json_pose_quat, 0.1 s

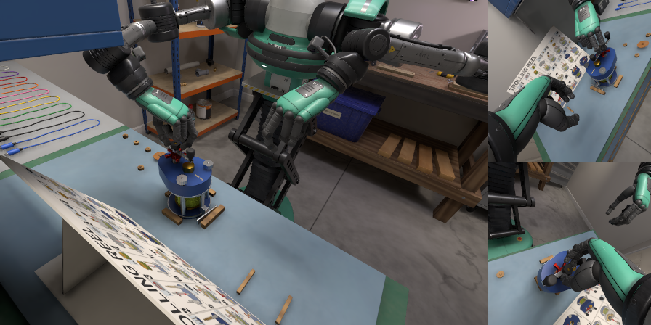R 515 -21 190, -2 3 -100, -56 83 4, 24, tips 15 28 124, 24 66 126, 6 66 125, -10 41 66, -21 39 59. L 439 211 261, 2 -1 -100, -86 51 -2, 33, tips 15 -23 124, 23 -71 126, 6 -71 125, -10 -40 66, -21 -39 60. Base. Camera 857 358 525, -70 -38 -60, -56 82 12
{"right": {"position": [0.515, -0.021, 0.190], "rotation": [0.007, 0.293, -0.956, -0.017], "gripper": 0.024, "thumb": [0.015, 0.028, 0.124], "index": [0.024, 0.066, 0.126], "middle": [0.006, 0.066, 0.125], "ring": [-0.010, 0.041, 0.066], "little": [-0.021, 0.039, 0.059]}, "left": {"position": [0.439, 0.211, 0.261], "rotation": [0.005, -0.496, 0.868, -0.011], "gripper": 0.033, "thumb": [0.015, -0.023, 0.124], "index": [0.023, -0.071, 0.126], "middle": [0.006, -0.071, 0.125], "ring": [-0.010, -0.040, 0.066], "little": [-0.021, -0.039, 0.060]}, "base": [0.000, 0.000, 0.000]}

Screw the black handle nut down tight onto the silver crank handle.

{"right": {"position": [0.515, -0.022, 0.190], "rotation": [0.009, 0.301, -0.954, -0.012], "gripper": 0.018, "thumb": [0.015, 0.029, 0.124], "index": [0.024, 0.063, 0.125], "middle": [0.006, 0.063, 0.125], "little": [-0.021, 0.038, 0.058]}, "left": {"position": [0.439, 0.210, 0.262], "gripper": 0.034, "index": [0.023, -0.072, 0.126], "little": [-0.021, -0.039, 0.059]}}
